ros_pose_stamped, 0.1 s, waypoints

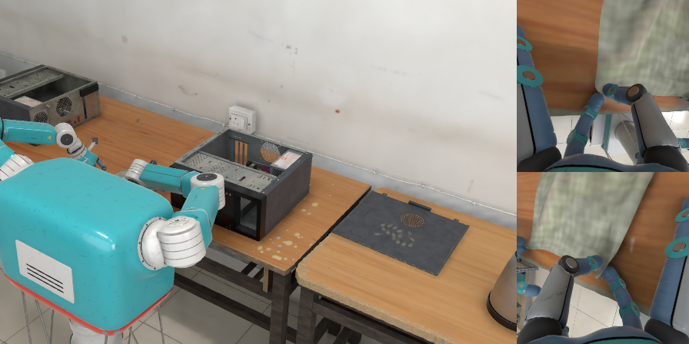R 450 243 20, 41 49 -77, -48 -60 -64, 6, tips 0 -10 123, 93 0 111, 0 9 123, -93 0 111. L 444 411 23, 35 -25 -90, 74 -51 43, 3, tips 0 9 123, 93 0 112, 0 -7 123, -90 0 113. Camera -761 -968 1137, 73 44 -52, 53 -85 3
right_pose: {position: {x: 0.4503, y: 0.2435, z: 0.0200}, orientation: {x: -0.888, y: 0.312, z: -0.117, w: 0.318}}
right_gripper: {position: 0.0055}
right_thumb: {thumb_x: 0.0000, thumb_y: -0.0096, thumb_z: 0.1228}
right_index: {index_x: 0.0932, index_y: 0.0000, index_z: 0.1112}
right_middle: {middle_x: 0.0000, middle_y: 0.0093, middle_z: 0.1229}
right_ring: {ring_x: -0.0930, ring_y: 0.0000, ring_z: 0.1114}
left_pose: {position: {x: 0.4439, y: 0.4114, z: 0.0233}, orientation: {x: 0.864, y: 0.451, z: 0.100, w: 0.199}}
left_gripper: {position: 0.0029}
left_thumb: {thumb_x: 0.0000, thumb_y: 0.0090, thumb_z: 0.1229}
left_index: {index_x: 0.0927, index_y: 0.0000, index_z: 0.1117}
left_middle: {middle_x: 0.0000, middle_y: -0.0073, middle_z: 0.1227}
left_ring: {ring_x: -0.0905, ring_y: 0.0000, ring_z: 0.1135}

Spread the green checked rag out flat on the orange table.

right_pose: {position: {x: 0.4502, y: 0.2433, z: 0.0232}, orientation: {x: -0.887, y: 0.310, z: -0.119, w: 0.320}}
right_gripper: {position: 0.0196}
right_thumb: {thumb_x: 0.0000, thumb_y: -0.0159, thumb_z: 0.1228}
right_index: {index_x: 0.0962, index_y: 0.0000, index_z: 0.1086}
right_middle: {middle_x: 0.0000, middle_y: 0.0159, middle_z: 0.1227}
right_ring: {ring_x: -0.0960, ring_y: 0.0000, ring_z: 0.1087}
left_pose: {position: {x: 0.4432, y: 0.4120, z: 0.0251}, orientation: {x: 0.864, y: 0.451, z: 0.100, w: 0.199}}
left_gripper: {position: 0.0187}
left_thumb: {thumb_x: 0.0000, thumb_y: 0.0157, thumb_z: 0.1229}
left_index: {index_x: 0.0961, index_y: 0.0000, index_z: 0.1083}
left_middle: {middle_x: 0.0000, middle_y: -0.0157, middle_z: 0.1234}
left_ring: {ring_x: -0.0934, ring_y: 0.0000, ring_z: 0.1107}
